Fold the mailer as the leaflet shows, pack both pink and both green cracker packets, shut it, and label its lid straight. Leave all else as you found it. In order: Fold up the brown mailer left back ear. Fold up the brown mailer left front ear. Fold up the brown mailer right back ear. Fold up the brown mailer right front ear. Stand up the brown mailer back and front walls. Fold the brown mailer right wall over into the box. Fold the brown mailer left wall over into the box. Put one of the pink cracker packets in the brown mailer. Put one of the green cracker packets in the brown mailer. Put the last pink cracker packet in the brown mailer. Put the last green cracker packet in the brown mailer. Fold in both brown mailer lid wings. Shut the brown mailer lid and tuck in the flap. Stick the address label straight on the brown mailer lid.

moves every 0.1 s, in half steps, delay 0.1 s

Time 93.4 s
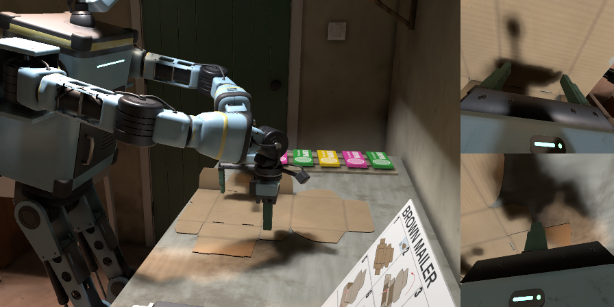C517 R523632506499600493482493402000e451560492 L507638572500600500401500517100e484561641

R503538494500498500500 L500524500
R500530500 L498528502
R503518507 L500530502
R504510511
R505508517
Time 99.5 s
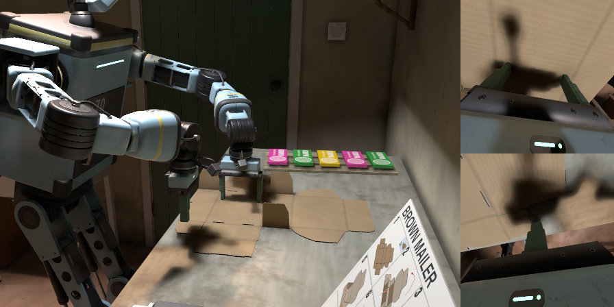C517 R472628514499600493483493402000e425554459 L507640572498600500401498516099e484562640

hold
hold
R502538498
R503572496500498500500e504528511
R503566496e505524509
R504536499
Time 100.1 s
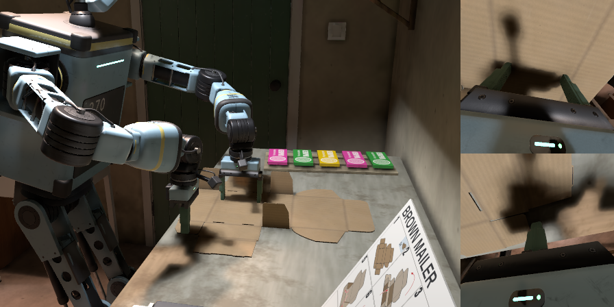C517 R472638514499600493484493401000e426558461 L507640572498600500401498516099e484562640

R501518506
R502512512
R503510517
R504508523 L498528500
R505502521504500499500
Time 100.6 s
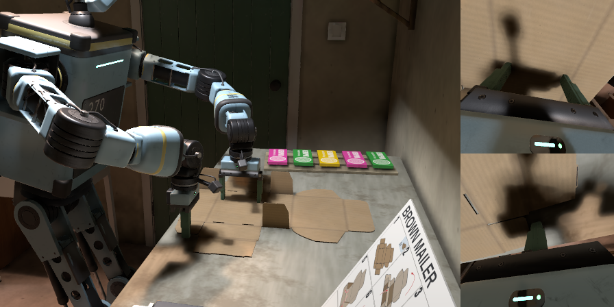C517 R472639515499600492484492402000e427559462 L507640572498600500401498516099e484562640

R504496515508500499500
R503492507512500498500
R503486509517500497500
R503484509521500497500
R504482511527500496500
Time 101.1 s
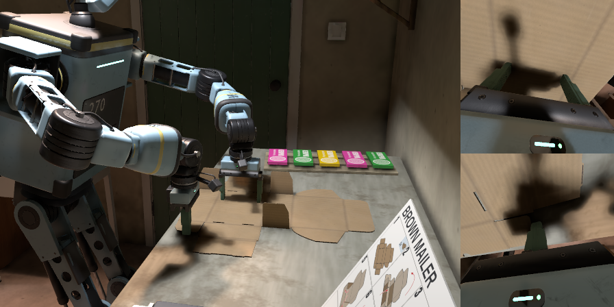C517 R472636516501600502484503401000e423559459 L507640572498600500401498516099e484562640

R504482513533500495500
R504484515537500496500
R503484517539498494500
R505486519537498494500
R504488523535500495500
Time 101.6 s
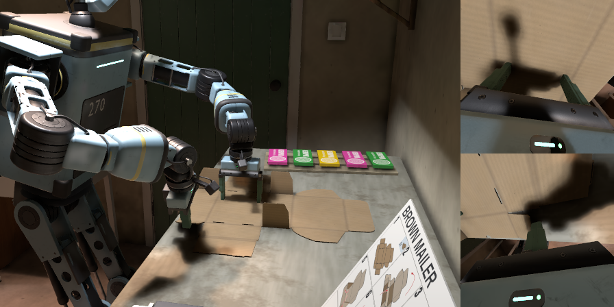C517 R472632518506594533485534407000e412559453 L507640572498600500401498516099e484562640

R506490527529500496500
R507494532519500497500
R506496525506500499500e510498504
R504496525498500502500
R506496527491500503500
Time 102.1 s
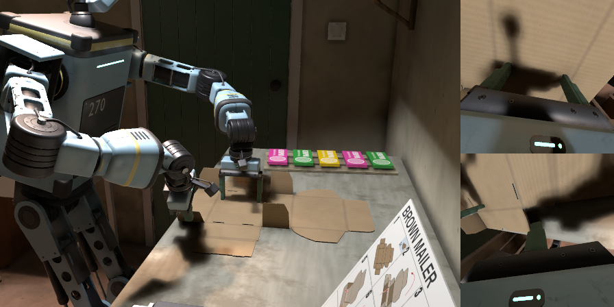C517 R473630525507589545486545412000e412560453 L507640572498600500401498516099e484562640

R507490533488500502500
R510486542486500502500
R509494548484500501500
R508506550483500503500
R509522548483500503500
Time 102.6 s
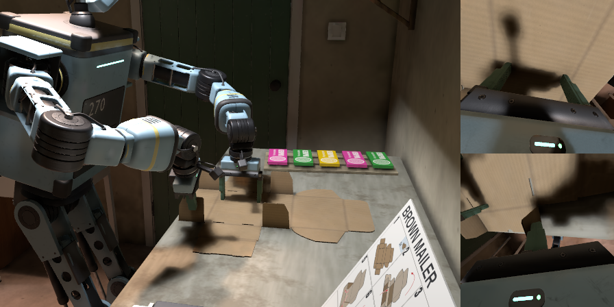C517 R475628537506595532485532406000e425560460 L507640572498600500401498516099e484562640

R509532544483500503500e553508549
R507534532e537510536
R505530517
R501528508
R503520505500500500500
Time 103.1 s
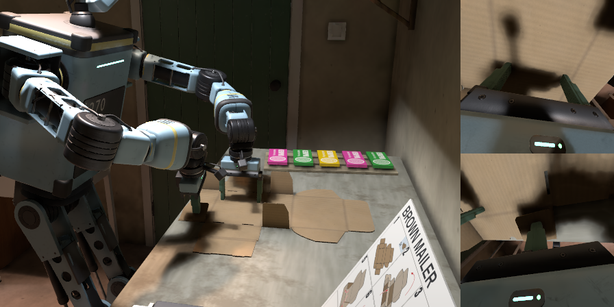C517 R477636544504597524484525404000e433563468 L507640572498600500401498516099e484562640

R504514503
R502502500
R502478490
R500452478
R499444469
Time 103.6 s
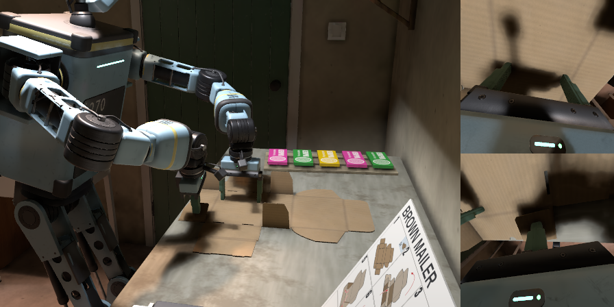C517 R476631542504597524484524404000e432561466 L507640572498600500401498516099e484562640

R498446471
R501446482
R499450492498500498530e496468489
R485470496487502482500
R469490493477504466500
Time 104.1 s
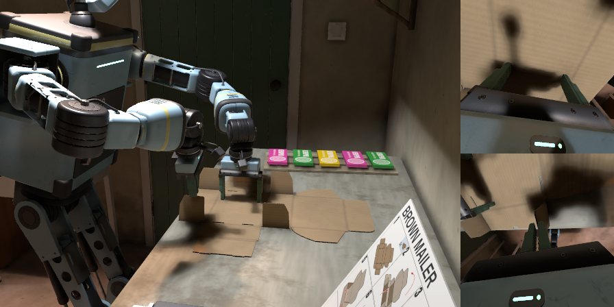C517 R474618538510598520485521403020e429553462 L507640572498600500401498516099e484562640

R461500492474506457500
R461500492475506455500
R463500492473506455500
R466498495474506457500
R482498497486504473500
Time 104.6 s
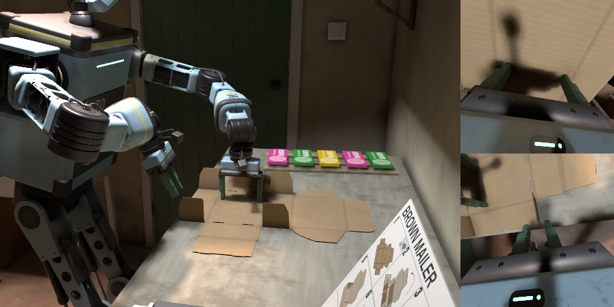C517 R463617536549587493484501401030e429558464 L507640572498600500401498516099e484562640

Re507502507
hold
hold
R518524499
R533548497
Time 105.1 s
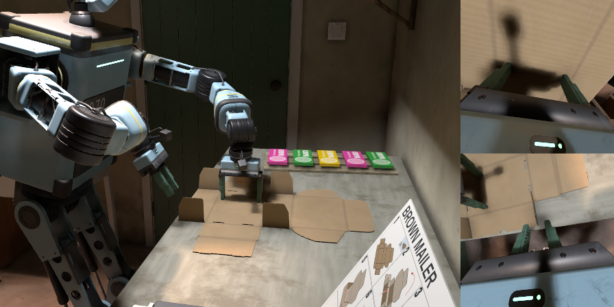C517 R464619536553585491484500401030e430559465 L507640572498600500401498516099e484562640

R537558496
R537552496500498500496
R523532498
R509510497500500500496
hold
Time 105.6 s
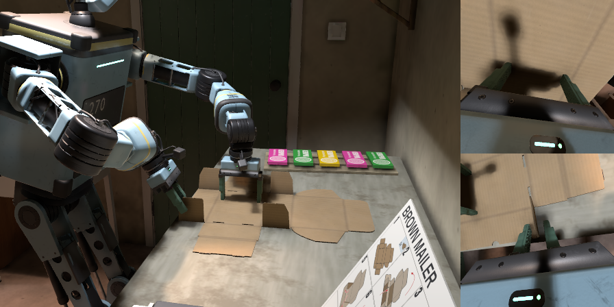C517 R470629536553585492484500401022e430564466 L507640572498600500401498516099e484562640

R500502498500500500496
hold
R502502500500500502496
Re506494501
R502500498500500500496
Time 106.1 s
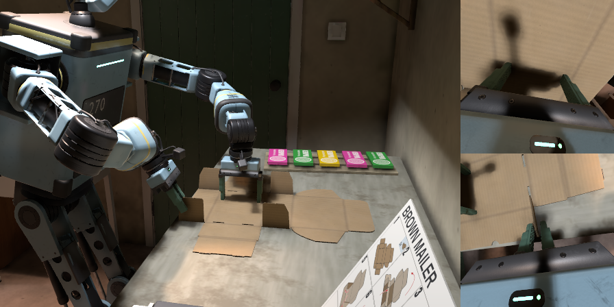C517 R470629536552585491484500401014e430563466 L507640572498600500401498516099e484562640

hold
R502502498500500500497
hold
R502502498500500500497
hold
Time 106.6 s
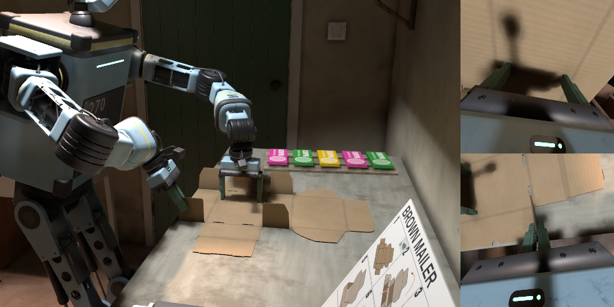C517 R470629536553585492485500401003e430563466 L507640572498600500401498516100e484562640

hold
hold
R503500494499500504500
R509494493500500512506
R517488493499500520500
R526484490500500526500
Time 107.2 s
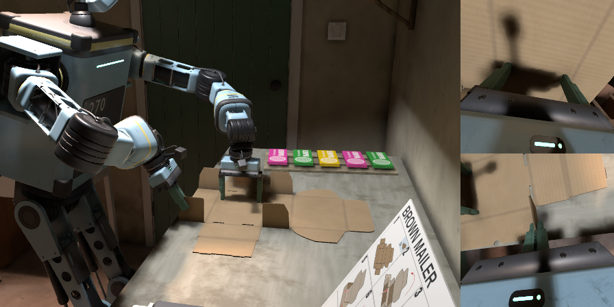C517 R471628536547588494485501401002e431561466 L507640572498600500401498516100e484562640

R534480489501500531500
R540480490503500533500
R544482491505502533500e522468516
R546486493505502533500
R548492493503502533500
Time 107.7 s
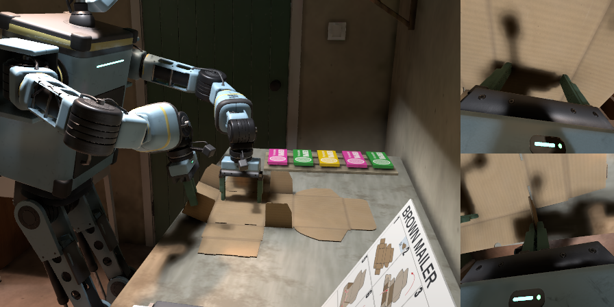C517 R478624534516599498485500401003e436553468 L508640571498600500401498516099e484562640

R548498493503502533500
R548506493503502531506
R544514493503502531500
R542518492503502533500
R537524494501502533500
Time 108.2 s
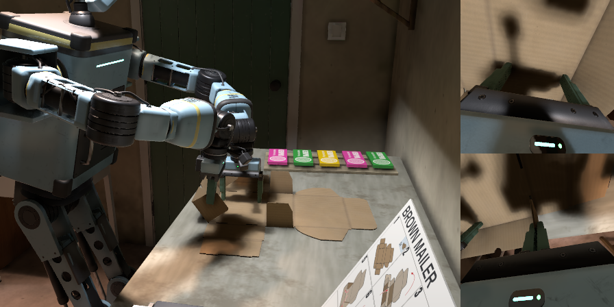C517 R489623533483599504485501401003e445554479 L508640571498600499401498516099e484562640

R533528493501502531500
R525530494502500525500
R519530495501500520527
R511522496500500512500
R504508499
